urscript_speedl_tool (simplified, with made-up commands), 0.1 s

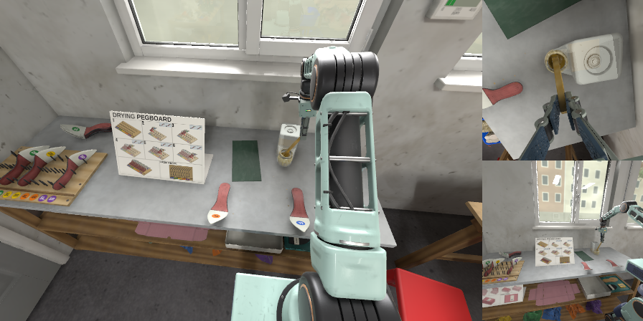R 268 564 645, 13 99 -1, 15 -1 99, 13. Base. Head 6 49. Camera 763, 0 75 66, 100 0 0

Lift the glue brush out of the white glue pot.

speedl(in_tool([-0.002, -0.001, -0.109, 0.03, -0.32, -0.02]), a=5)
rq_move(238)
set_base([0.000, 0.000, 0.00])
set_head([0.00, 0.00])
